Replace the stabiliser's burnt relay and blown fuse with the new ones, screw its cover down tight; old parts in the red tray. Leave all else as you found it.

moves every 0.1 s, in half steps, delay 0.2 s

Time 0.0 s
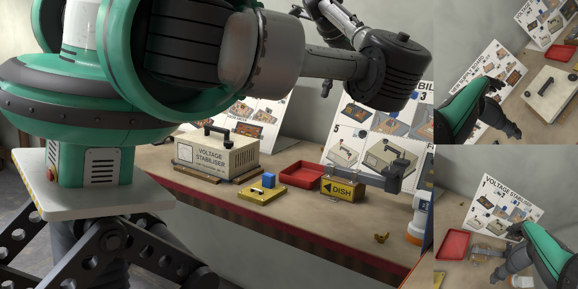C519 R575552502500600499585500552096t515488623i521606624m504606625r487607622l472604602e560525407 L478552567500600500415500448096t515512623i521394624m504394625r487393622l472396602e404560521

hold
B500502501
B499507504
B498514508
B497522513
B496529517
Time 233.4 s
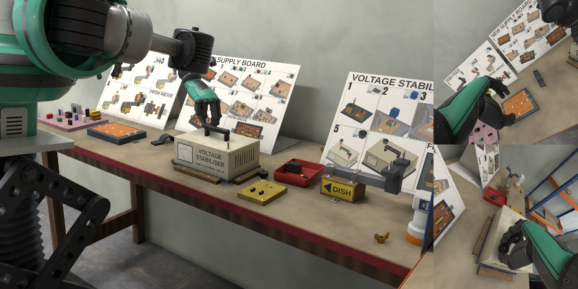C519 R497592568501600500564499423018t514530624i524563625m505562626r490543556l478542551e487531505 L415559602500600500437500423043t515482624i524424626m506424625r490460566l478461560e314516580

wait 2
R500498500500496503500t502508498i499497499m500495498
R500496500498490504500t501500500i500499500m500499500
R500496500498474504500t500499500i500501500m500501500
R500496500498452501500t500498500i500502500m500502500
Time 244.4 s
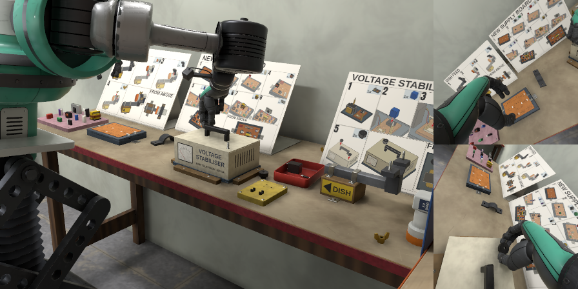C519 R497593568501600499475501597018t515529624i524562625m506562625r490540564l479539557e513524466 L415559602500600500437500423043t515482624i524424626m506424625r490460566l478461560e314516580

R500498500500586500500l501501498
R498496501502594499500r500500497l500500498
R498496501502604499500r500500497l500500498
R498496501502612499500e477520568
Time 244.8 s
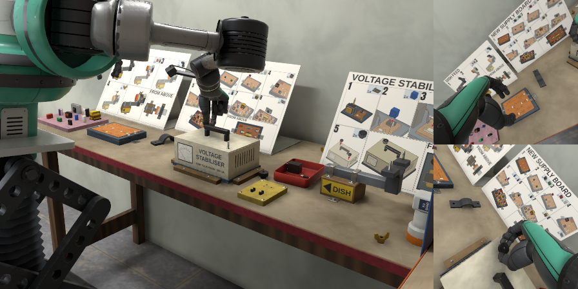C519 R497593567500600499531501595017t515530624i524562625m506561625r490540561l479540555e513523465 L415559602500600500437500423043t515482624i524424626m506424625r490460566l478461560e314516581

R498496501500618500500r500501498l500501498
R498496501500618500500
R498496501498620501500e447524594
R498496501497620500500i498487496r499501499l500501499
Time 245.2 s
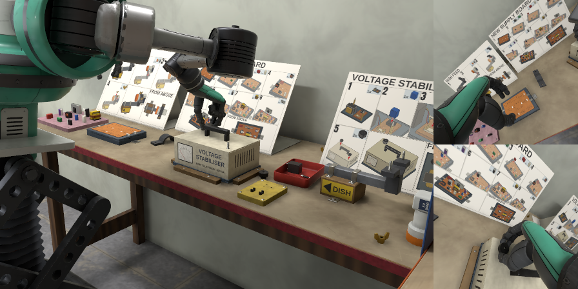C519 R497593567499600500589500545017t514529624i524562625m506561625r490541558l479540552e509528476 L415559602500600500437500423043t515482624i524424626m506424625r490460566l478461560e314516581

R498496501497620500500e432518588
R497498500497618500500e434494584
R497498500497604500500t507525492m499488495r500501499e442474573
R497496500498582501500
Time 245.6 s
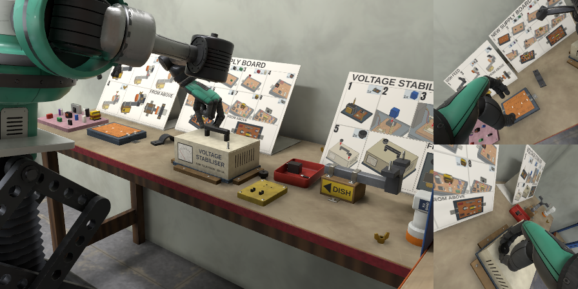C519 R497593568500600501593500464017t512529624i524561625m506562625r490542557l478541551e497533494 L415559602500600500437500423043t515482624i524424626m506424625r490460566l478461560e314516581

R497496500498552501500
R497498500498524501500t512524492i497487495m500487494r500501499
R499498498500498500500
hold
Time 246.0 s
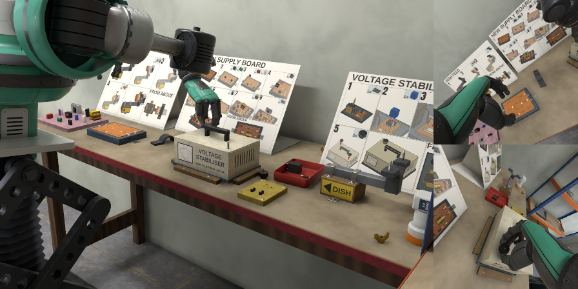C519 R497592568501600500564499423016t508531623i524561625m506562625r490542556l478541551e488531505 L415559602500600500437500423043t515482624i524424626m506424625r490460566l478461560e314516581

Rt514524491
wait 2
Rt512521493i497488495m499489495
Rt505509498i499495498m499495498
Rt500499500i500501500m500501500
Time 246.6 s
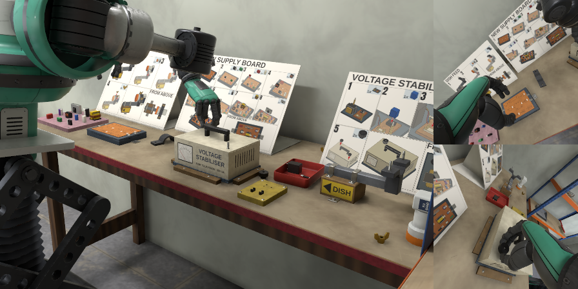C519 R497592568501600500567499426017t510530624i524562625m507562625r490543556l478541551e488531505 L415559602500600500437500423043t515482624i524424626m506424625r490460566l478461560e314516581

Rt500499500
Rt501498500i500502500m500502500
R500500500t501498500i500502500m500502500
Rt501496500i500505500m500504500r500500501
Rt503494500i499508500m500507500r500499502l501498503
Rt504496501m500505500r500498506l500498505
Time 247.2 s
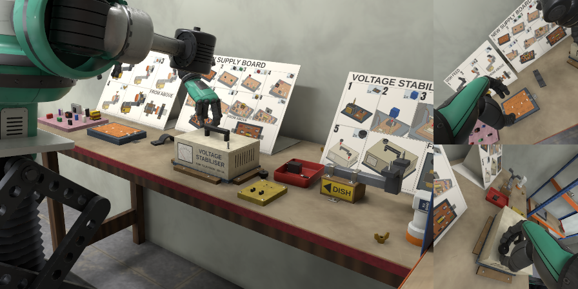C519 R497592568501600500566500425023t510527624i525564625m507565625r490543556l478541551e488531505 L415559602500600500437500423043t515482624i524424626m506424625r490460566l478461560e314516581

Rr500499504l500499504
Rt503500500i500501500l500500502
Rr500498503l500500502
R500498500t501500500r500498504
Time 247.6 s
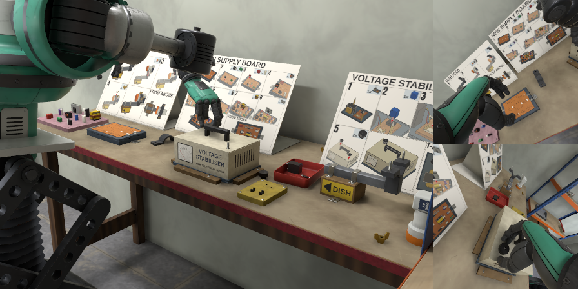C519 R497592568501600500566500425034t514522625i524572625m507571625r490541561l478540556e488531505 L415559602500600500437500423043t515482624i524424626m506424625r490460566l478461560e314516581

R500484500
R502464499r500500502l501500502e512472499
R505444494500494500500e524450493
R512432486500484500500r500501501e535436480
R532450470500458500500l500500501e559438448
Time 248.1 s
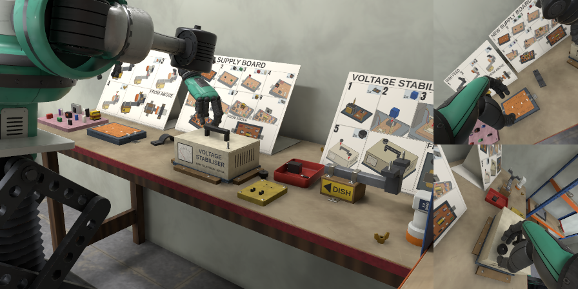C519 R497589568501600500566500425034t515522624i524572625m507571625r490539565l478539558e489529505 L415559602500600500437500423043t515482624i524424626m506424625r490460566l478461560e314516581

R553482447500432500500e579454411
R567510432500416500500e586470382
R570514430500412500500e575474368
R568514430497412500500e561480361
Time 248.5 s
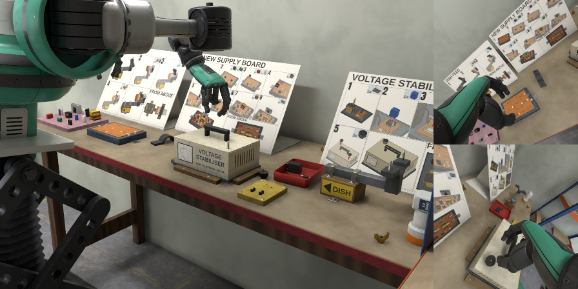C519 R503580562501600500584499446034t515522624i524572625m507571625r490540566l479539559e500518495 L415559602500600500437500423043t515482624i524424626m506424625r490460566l478461560e314516581

R566514431497412500500e546486351
R566514431500412500500e531490343
R568516430500412500500e513496343
R568524430500412500500e496506350
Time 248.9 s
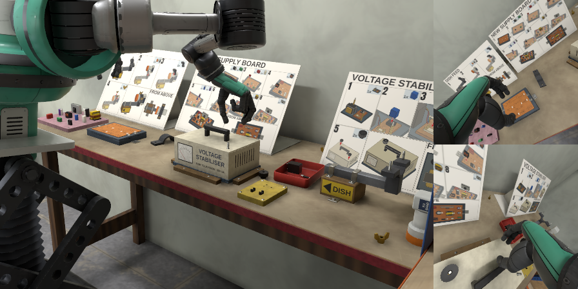C519 R517584547500600500600500506034t515522624i524572625m507571625r490540566l479539559e513513466 L415559602500600500437500423043t515482624i524424626m506424625r490460566l478461560e314516580

R566538434500416500500e485510373
R550562450500436500500e487514426
R532582470502462499500
R516580488500482500500
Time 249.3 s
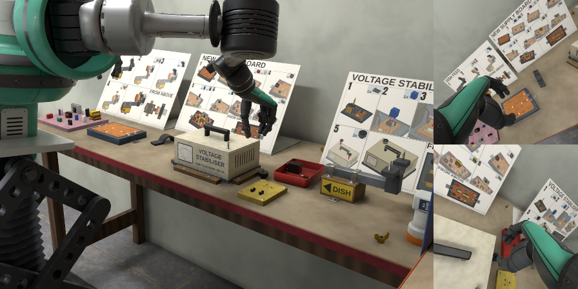C519 R530589533500600500578501563034t515522624i524572625m507571625r490540566l479539559e514514437 L415559602500600500437500423043t515482624i524424626m506424625r490460566l478461560e314516580

R508560497
R501532502
hold
R500502500
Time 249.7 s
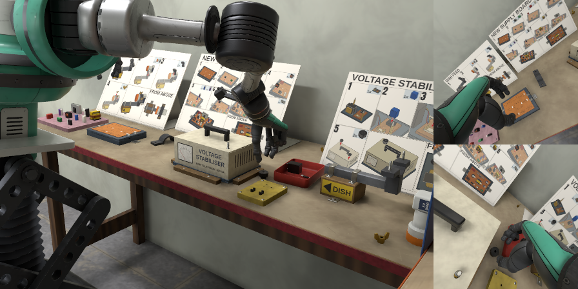C519 R534603529500600499565501576034t515522624i524572625m507571625r490540566l479539559e513517435 L415559602500600500437500423043t515482624i524424626m506424625r490460566l478461560e314516581

hold
hold
R502510499
R502524499502500499500
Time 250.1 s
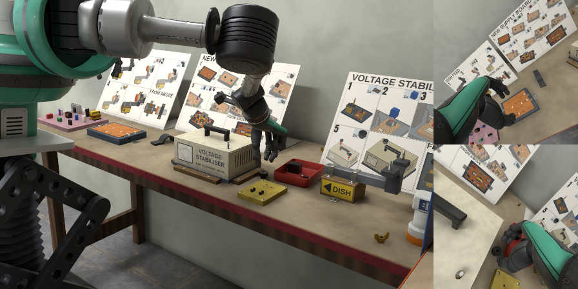C519 R534605529500600500565500576034t515522624i524572625m507571625r490540566l479539559e513518435 L415559602500600500437500423043t515482624i524424626m506424625r490460566l478461560e314516581

R500534500
R501534502
R501532502
R500528500
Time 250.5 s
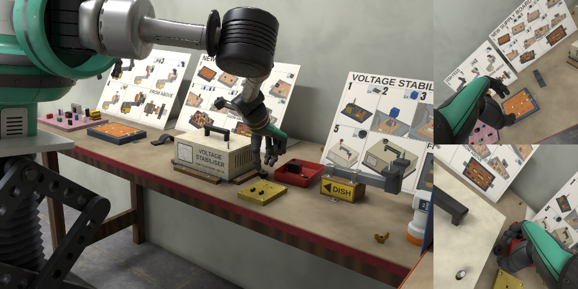C519 R535609529500600500565500576034t515522624i524572625m507571625r490540566l479539559e513520436 L415559602500600500437500423043t515482624i524424626m506424625r490460566l478461560e314516581

R500516500
hold
hold
hold
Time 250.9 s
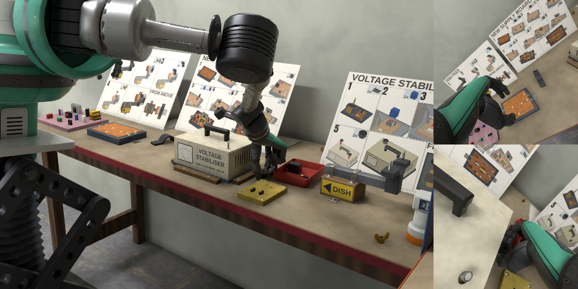C519 R535615529500600500565500576034t515522624i524572625m507571625r490540566l479539559e513522439 L415559602500600500437500423043t515482624i524424626m506424625r490460566l478461560e314516581

hold
Rt500505500i500495500m500495500
hold
Rt500505500i500495500m500494500
Rt500505500i500495500m500494500
Rt500505500i500495500m500494500
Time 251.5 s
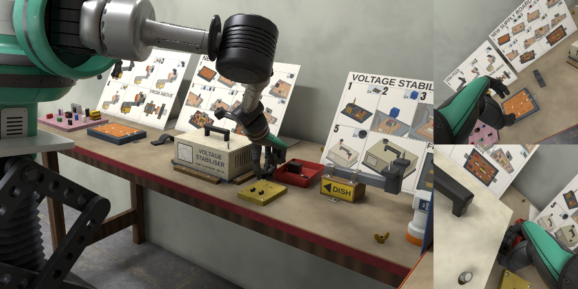C519 R535615529501600500565500576026t515526625i524567625m507567626r490540566l479539559e513522439 L415559602500600500437500423043t515482624i524424626m506424625r490460566l478461560e314516581

R499500498501500502500t500505500i500495500m500497500
Rt500502499i500498499
Rt501509497i499496498m499495497r500500499l500500499
Rt502516495i498494498m499492496r500500497l501500497
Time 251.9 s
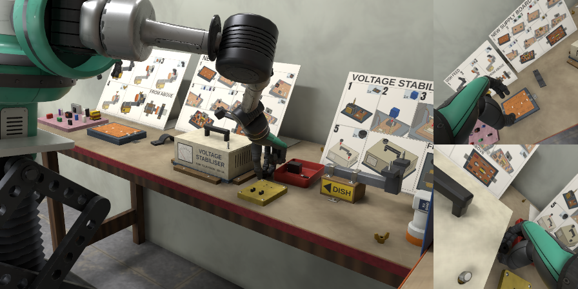C519 R535615529500600501565500576020t515528625i524563626m507563626r490540566l479539559e513522438 L415559602500600500437500423043t515482624i524424626m506424625r490460566l478461560e314516581

Rt502519494i498492498m499491496
Rr500500497
Rt501517495r500500497l500500498
Rl500500498
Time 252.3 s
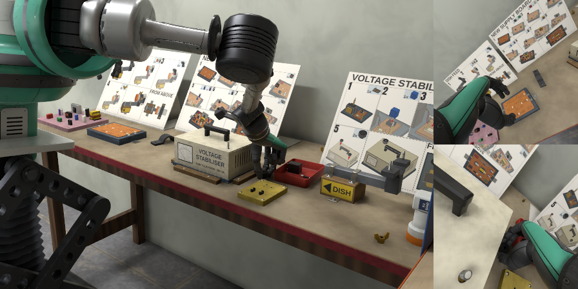C519 R535615529500600501565500576018t515530624i523563625m506562625r490540563l479539557e513522438 L415559602500600500437500423043t515482624i524424626m506424625r490460566l478461560e314516581

Rr500500497l500501498
hold
R500492500500498500500r500501497l500501498
R500474500500490500500e501482494
R500448500499480498500
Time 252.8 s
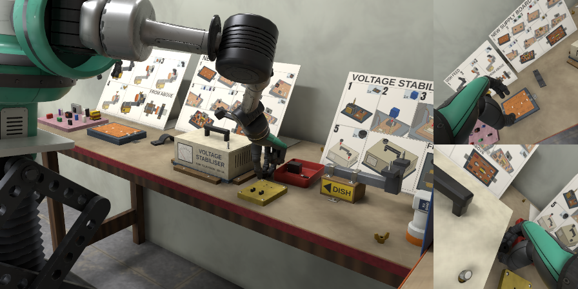C519 R535615529500600501565500576018t515530624i523563625m506562625r490540560l479540554e513522438 L415559602500600500437500423043t515482624i524424626m506424625r490460566l478461560e314516581

R500422500499468498500t500516495m500492497r499501498l500501498
R500404497500458500500
R500392497498452501500
R495402496498444501500r500502499
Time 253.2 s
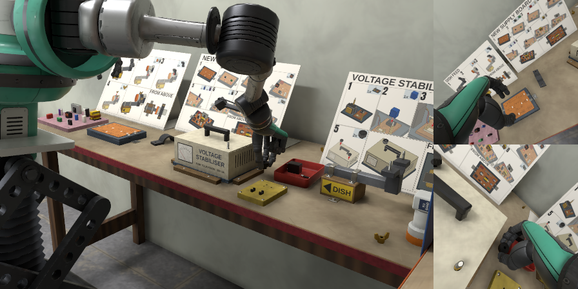C519 R535606529500600500555499584018t515530624i523563625m506562625r490541557l478541552e513517435 L415559602500600500437500423043t515482624i524424626m506424625r490460566l478461560e314516581

R486432498498434501500
R480460497500428500500
R478478496500418500500
R472488495498406501500
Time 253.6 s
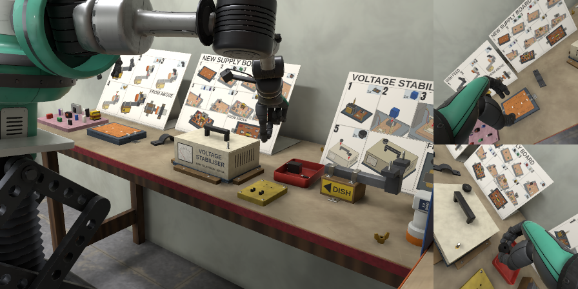C519 R533587529500600500519500598018t514530624i523563625m506562625r490543556l478542551e512512428 L415559602500600500437500423043t515482624i524424626m506424625r490460566l478461560e314516581

R469492498500398503500
R466496497500396503500
R466498497498396501500
R465500496498398501500
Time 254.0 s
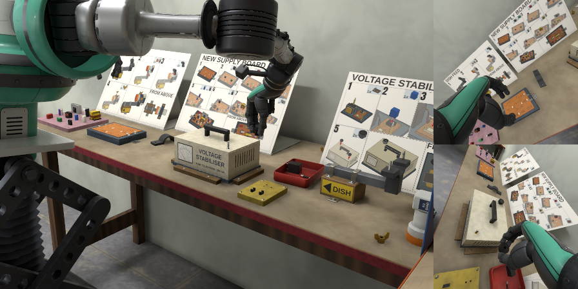C519 R528584528501600500458500591018t514530624i523563625m506562625r490543556l478542551e513513433 L415559602500600500437500423043t515482624i524424626m506424625r490460566l478461560e314516581

R465500496498398501500e508504583
R465500496498396501500e502500582
R465498496497396500500e499498584
R462500495497398500500e495496575
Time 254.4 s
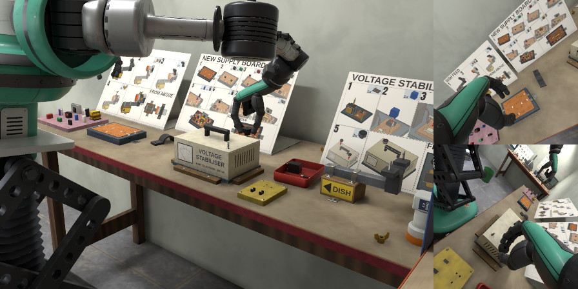C519 R522583528500600501408500540018t514530624i523563625m506562625r490543556l478542551e515515447 L415559602500600500437500423043t515482624i524424626m506424625r490460566l478461560e314516581

R464500494497400500500e492492572
R465502496497404500500e490490561
R473508497497424500500e490494549
R482518498497448500500
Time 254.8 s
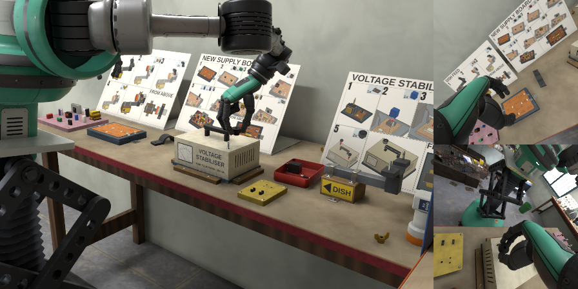C519 R514583527500600501405500470018t514530624i523563625m506562625r490543556l478542551e514514462 L415559602500600500437500423043t515482624i524424626m506424625r490460566l478461560e314516581

R492518499499474498500
R496510498499490498500
hold
hold
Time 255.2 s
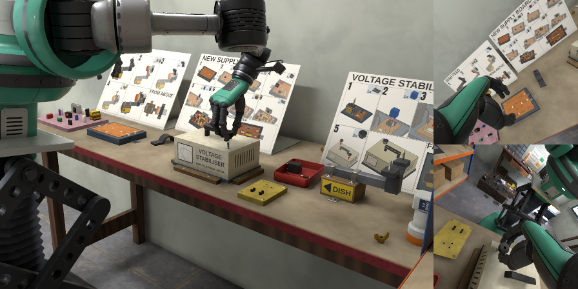C519 R510586526500600501424500435018t514530624i523563625m506562625r490543556l478542551e513514469 L415559602500600500437500423043t515482624i524424626m506424625r490460566l478461560e314516581

hold
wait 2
R500504500
R499508498
R497512500
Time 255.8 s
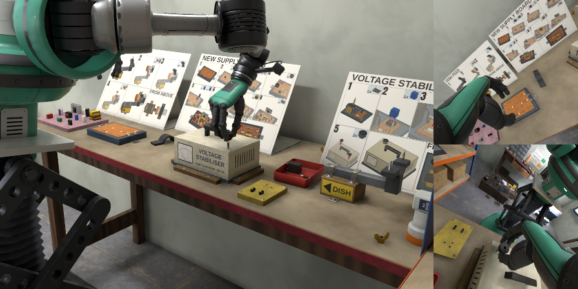C519 R510586526500600500425501434018t514530624i523563625m506562625r490543556l478542551e513514469 L415559602500600500437500423043t515482624i524424626m506424625r490460566l478461560e314516581

R497512500
R497512500
R500510500
R500510500
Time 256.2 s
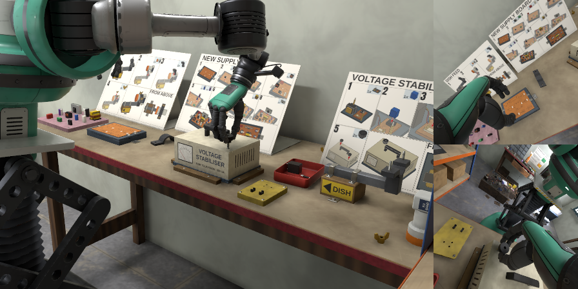C519 R510588526500600500425501434018t514530624i523563625m506562625r490543556l478542551e513515469 L415559602500600500437500423043t515482624i524424626m506424625r490460566l478461560e314516581

R500512500
R499512498
R500510500
hold
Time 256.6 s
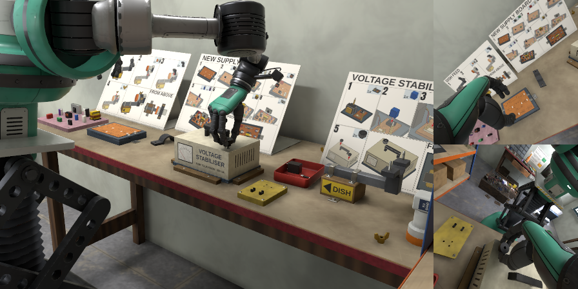C519 R510591526500600500425501434018t514530624i523563625m506562625r490543556l478542551e512516470 L415559602500600500437500423043t515482624i524424626m506424625r490460566l478461560e314516581

hold
R500500500
hold
hold
hold
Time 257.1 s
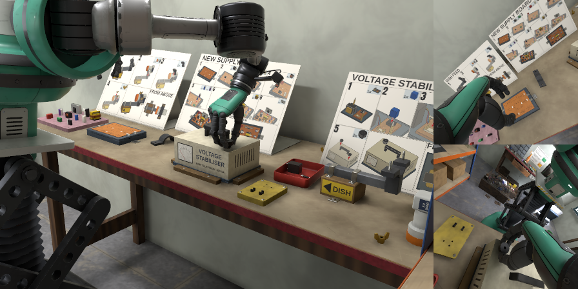C519 R510591526500600500425500434018t514530624i523563625m506562625r490543556l478542551e512517470 L415559602500600500437500423043t515482624i524424626m506424625r490460566l478461560e314516581

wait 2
R500500500501510502500t500515495i499492497m500493497
R500502500501524502500
R499502498501550502500t500514496
R499502498500572500500i499493498m500493498
R499502498498592501500e510500431
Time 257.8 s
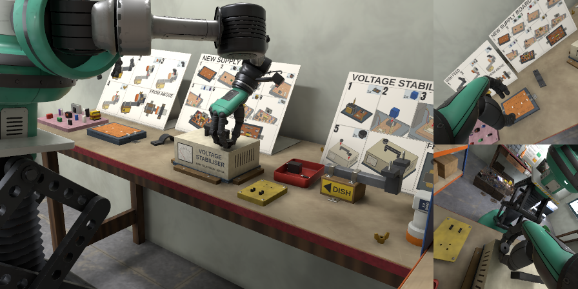C519 R510592526500600500418500443018t513529624i524562625m506562625r490543556l478542551e513517468 L415559602500600500437500423043t515482624i524424626m506424625r490460566l478461560e314516581

R499502498501604502500m500494498
R499502498501612502500
R500502497501614502500e498492398
R500502497500612500500t504514497i499495499
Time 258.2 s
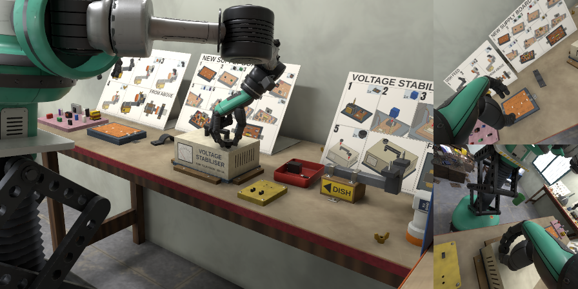C519 R510592526500600500400500506018t512529624i524562625m507562625r490543556l478542551e515518456 L415559602500600500437500423043t515482624i524424626m506424625r490460566l478461560e314516581

R499502498500610500500
R499504498501604502500
R500504497501598502500
R500504497500590500500
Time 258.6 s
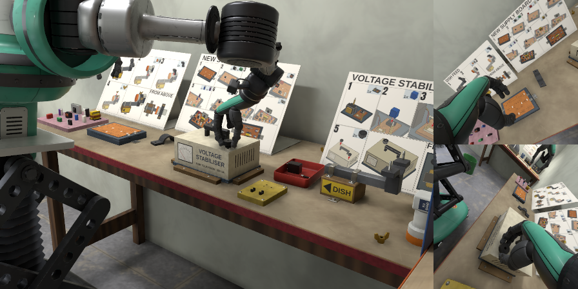C519 R510592526500600499433500575018t513529624i524562625m507563625r490543556l478542551e513516436 L415559602500600500437500423043t515482624i524424626m506424625r490460566l478461560e314516580

R499504498500580500500
R499504498502572499500t504514496i498493497m499492497
R498504497500572500500
R499504498500574500500
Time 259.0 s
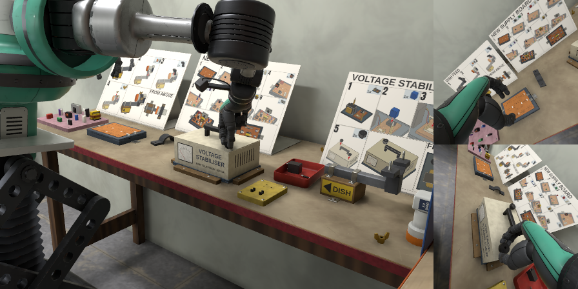C519 R510592526499600500488500599018t513530624i524562625m507563625r490543556l478542551e510515425 L415559602500600500437500423043t515482624i524424626m506424625r490460566l478461560e314516581

R497502500500576500500e499522498
R497502500500584500500
R500502500500600500500
R498500501500610500500
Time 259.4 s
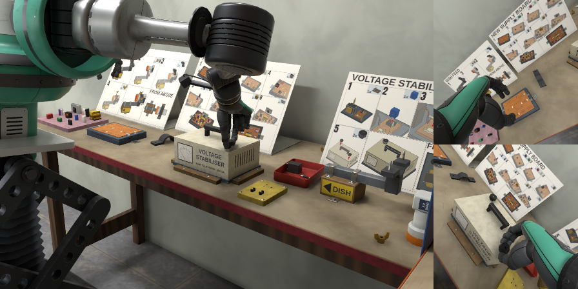C519 R510592526499600500538501592018t514530624i523563625m506563625r490543556l478542551e509517422 L415559602500600500437500423043t515482624i524424626m506424625r490460566l478461560e314516581

R498500501502612499500
R498500501499600498500
R498500501499580498500
R498500501499552498500
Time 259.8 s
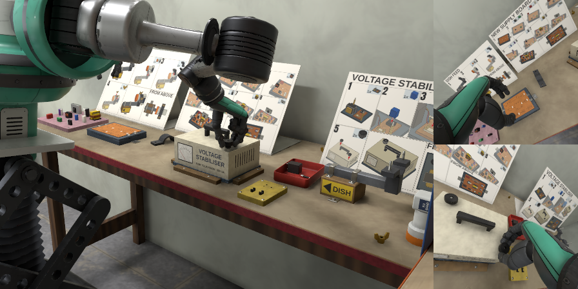C519 R510592526499600501591501542018t515530624i523563625m506563625r490543556l478542551e512522433 L415559602500600500437500423043t515482624i524424626m506424625r490460566l478461560e314516581

R498500501499524498500
hold
hold
R498498501498498501500t501510497i499494498m500495498
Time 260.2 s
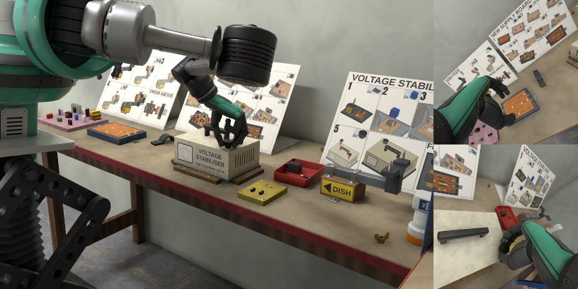C519 R510592526500600501599500512018t515530624i523563625m506563625r490543556l478542551e514526444 L415559602500600500437500423043t515482624i524424626m506424625r490460566l478461560e314516581

R500498500500492500500t500503499i500498499m500498499
R500496500500472500500t500499500i500501500m500501500
R500496500500450500500t500499500
R500496500500422500500t500498500i500502500m500502500
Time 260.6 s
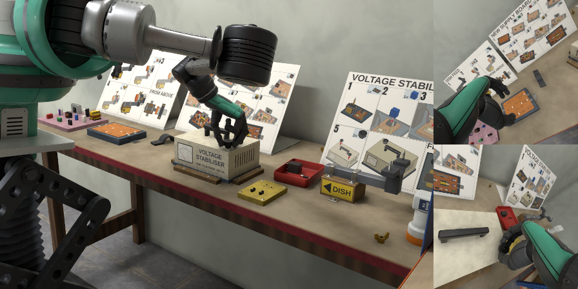C519 R510592526500600500599500516019t514529624i524564625m506563625r490543556l478542551e514525444 L415559602500600500437500423043t515482624i524424626m506424625r490460566l478461560e314516581

R499496498500400500500t500498500i500503500m500502500
R500496497502392499500t500496500i500505500m500506500r500499501l500499501
R500498497502394499500r500499502
R500500497500404500500r500498506l501498505
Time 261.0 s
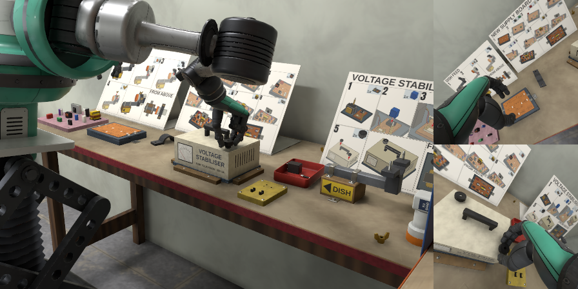C519 R509591526499600499574501568025t514527624i524566625m506566625r490543556l478542551e512522431 L415559602500600500437500423043t515482624i524424626m506424625r490460566l478461560e314516581

R502500499500414500500m501501500r500499504l501499504
R502500499501422502500r500497504
R502500499501424502500r500498503l501499503
R502500499501426502500r500499503e508494519
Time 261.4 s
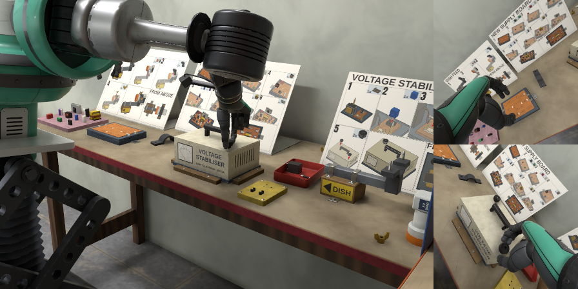C519 R509591526500600499517501599031t514524624i524570625m506570626r490541561l479540555e509519421 L415559602500600500437500423043t515482624i524424626m506424625r490460566l478461560e314516581

R501500502501426502500r500500502l500499503
R501498502500416500500r500500502
R498500501500402500500r500501502
R498498501501390502500
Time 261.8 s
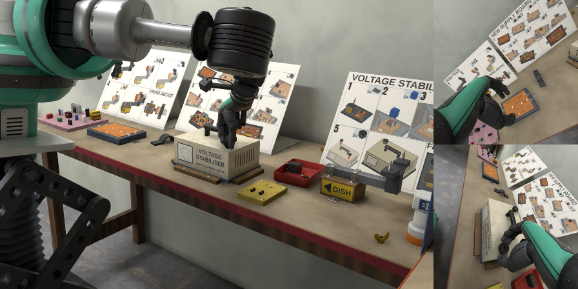C519 R510591526500600500465500594031t514524624i524570625m507570625r490539564l479539558e510518424 L415559602500600500437500423043t515482624i524424626m506424625r490460566l478461560e314516581

R500500500501386502500
R500500500500382500500e514512606
R500500500499382498500
R498498501497382500500
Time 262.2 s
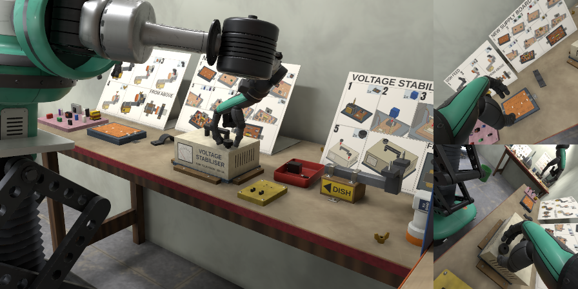C519 R510591526500600501410499544031t514524624i524570625m507570625r490540566l479539559e514522438 L415559602500600500437500423043t515482624i524424626m506424625r490460566l478461560e314516581

R500500500497382500500e493502603
R500498500498392497500
R502498499498414497500
R502500499498442497500
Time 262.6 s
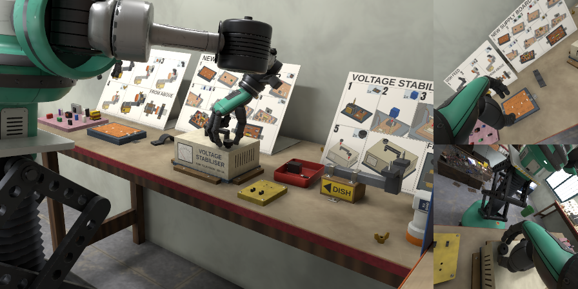C519 R510591526498600502407499463031t514524624i524570625m507570625r490540566l479539559e514523459 L415559602500600500437500423043t515482624i524424626m506424625r490460566l478461560e314516581

R502500499
R500500500499492498500
hold
hold
